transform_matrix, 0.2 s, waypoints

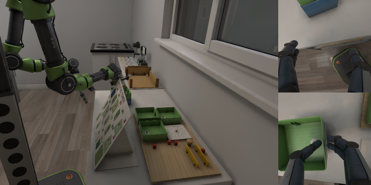R 546 -23 969, 35 -5 -94, -28 -96 -5, 12, tips 0 -16 145, 12 13 146, -12 13 146. L 361 132 947, 51 -19 -84, -60 -77 -19, 126, tips 0 75 145, 12 -74 147, -12 -74 147. Base. Camera -21 -1022 1513, 53 74 -41, 83 -56 5
right matrix: 0.895 -0.278 0.348 0.546 -0.279 -0.959 -0.047 -0.023 0.347 -0.055 -0.936 0.969; gripper: 0.012; thumb: 0.000 -0.016 0.145; index: 0.012 0.013 0.146; middle: -0.012 0.013 0.146
left matrix: 0.615 -0.604 0.506 0.361 -0.605 -0.774 -0.188 0.132 0.505 -0.190 -0.842 0.947; gripper: 0.126; thumb: 0.000 0.075 0.145; index: 0.012 -0.074 0.147; middle: -0.012 -0.074 0.147
base: 0.000 0.000 0.000

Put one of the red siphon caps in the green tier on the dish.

right matrix: 0.895 -0.278 0.349 0.546 -0.279 -0.959 -0.047 -0.023 0.347 -0.055 -0.936 0.970; gripper: 0.019; thumb: 0.000 -0.018 0.146; index: 0.012 0.017 0.146; middle: -0.012 0.018 0.146
left matrix: 0.615 -0.604 0.506 0.360 -0.605 -0.774 -0.188 0.132 0.505 -0.190 -0.842 0.947
